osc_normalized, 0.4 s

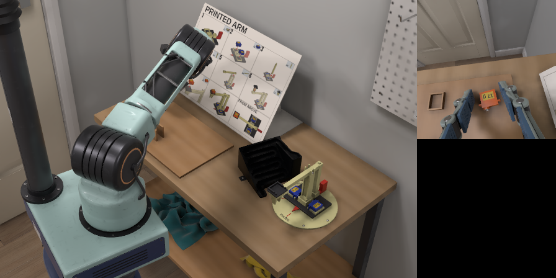R 418 615 37, -20 57 -80, 95 33 0, 48. Base. Camera -258 -858 1211, 39 66 -64, 86 -51 0

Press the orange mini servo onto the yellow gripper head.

[0.000, 0.000, 0.000, 0.000, 0.000, 0.000, 0.88, 0.000, 0.000, 0.000]
